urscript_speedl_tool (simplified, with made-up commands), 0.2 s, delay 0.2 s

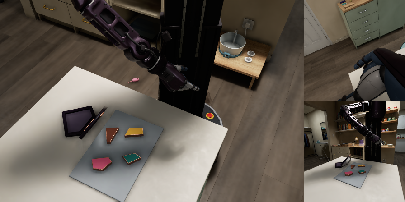R 120 638 618, 64 60 49, 43 25 -87, 45, tips 13 0 105, 13 78 106, 5 37 62, -8 34 55, -18 33 50. Base. Camera 855, 0 77 64, 100 0 0

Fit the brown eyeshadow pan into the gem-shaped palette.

speedl(in_tool([-0.126, -0.013, -0.145, -0.33, -0.86, 0.23]), a=5)
rq_move(101)
set_thumb([0.000, 0.000, 0.000])
set_index([0.000, 0.000, 0.000])
set_middle([0.000, 0.000, 0.000])
set_ring([0.000, 0.000, 0.000])
set_little([0.000, 0.000, 0.000])
set_base([0.000, 0.000, 0.00])
